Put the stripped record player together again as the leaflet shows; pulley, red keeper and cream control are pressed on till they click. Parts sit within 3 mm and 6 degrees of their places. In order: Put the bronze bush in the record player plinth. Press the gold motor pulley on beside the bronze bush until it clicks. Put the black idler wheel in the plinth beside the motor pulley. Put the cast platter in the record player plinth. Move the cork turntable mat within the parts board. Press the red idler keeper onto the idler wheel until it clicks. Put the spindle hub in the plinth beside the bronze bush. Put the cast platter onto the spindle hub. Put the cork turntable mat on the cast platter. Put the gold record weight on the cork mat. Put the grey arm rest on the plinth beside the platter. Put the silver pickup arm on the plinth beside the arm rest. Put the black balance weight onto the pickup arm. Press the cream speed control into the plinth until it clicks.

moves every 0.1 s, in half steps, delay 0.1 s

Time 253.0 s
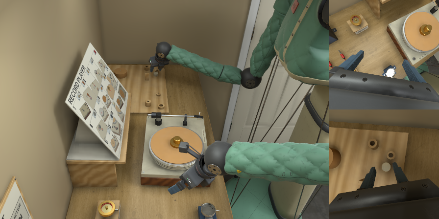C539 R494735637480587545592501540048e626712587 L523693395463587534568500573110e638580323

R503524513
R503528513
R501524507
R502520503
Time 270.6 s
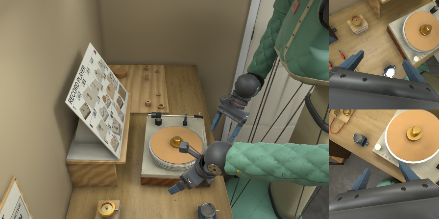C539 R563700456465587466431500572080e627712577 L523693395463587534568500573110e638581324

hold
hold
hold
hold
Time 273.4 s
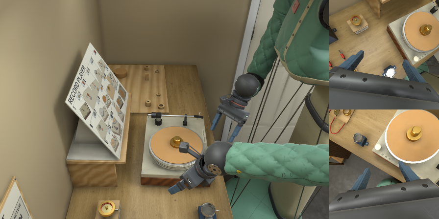C539 R563700456465587466431500572080e627712577 L523693395463587534568500573110e638581324

hold
hold
hold
hold
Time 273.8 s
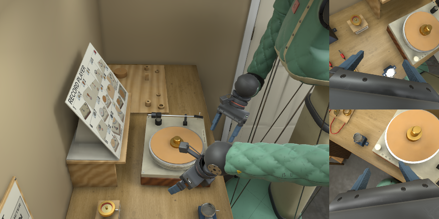C539 R563700456465587466431500572080e627712577 L523693395463587534568500573110e638581324

hold
hold
hold
hold
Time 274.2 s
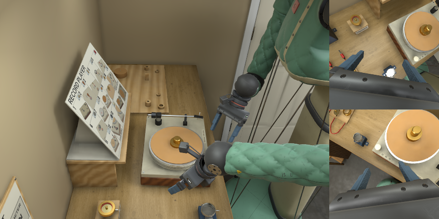C539 R563700456465587466431500572080e627712577 L523693395463587534568500573110e638581324

hold
hold
hold
hold
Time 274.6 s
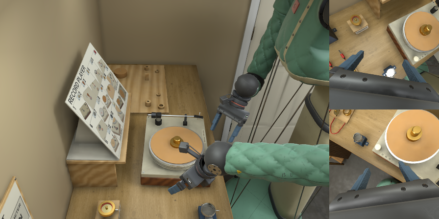C539 R563700456465587466431500572080e627712577 L523693395463587534568500573110e638581324

done
